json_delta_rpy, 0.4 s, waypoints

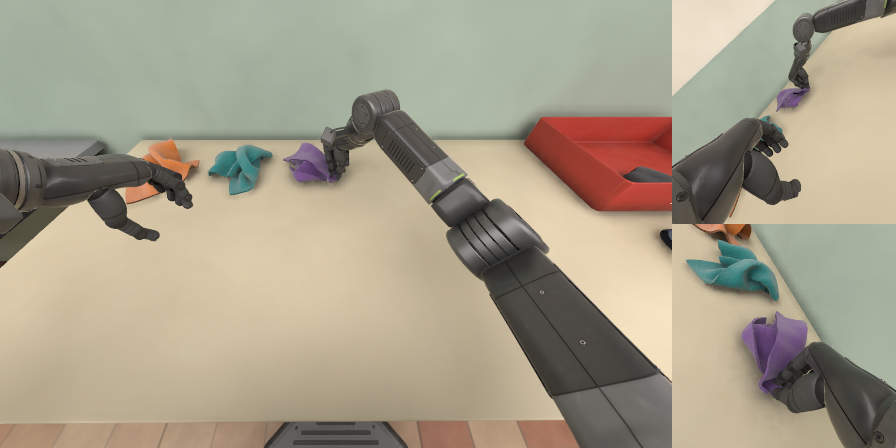R 727 1 18, 0 0 -100, 79 61 0, 0, tips 15 37 125, 21 51 126, 4 50 125, -13 47 122, -28 49 109. L 449 268 138, 15 -8 -98, -89 42 -17, 51, tips 15 -14 124, 21 -79 125, 4 -79 125, -12 -80 122, -27 -82 109. Base. Head 0 34. Camera 207 2 397, 66 0 -75, 0 -100 0

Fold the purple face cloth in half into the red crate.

{"right": {"position": {"x": -2.1, "y": -2.4, "z": -4.5}, "rotation": {"roll": -0.2, "pitch": 0.3, "yaw": 0.0}, "thumb": {"thumb_x": 4.0, "thumb_y": 36.8, "thumb_z": -18.7}, "index": {"index_x": -2.4, "index_y": -20.7, "index_z": -10.0}, "middle": {"middle_x": 0.4, "middle_y": -8.5, "middle_z": -4.1}, "ring": {"ring_x": 0.0, "ring_y": -0.1, "ring_z": 0.0}, "little": {"little_x": 0.5, "little_y": -0.1, "little_z": -0.1}}, "left": {"position": {"x": 0.3, "y": 0.1, "z": -0.2}, "thumb": {"thumb_x": 0.0, "thumb_y": -0.1, "thumb_z": 0.0}, "index": {"index_x": 0.0, "index_y": 0.7, "index_z": 0.0}, "ring": {"ring_x": 0.0, "ring_y": 0.3, "ring_z": -0.3}}, "head": {"pan": -0.1, "tilt": 0.0}}
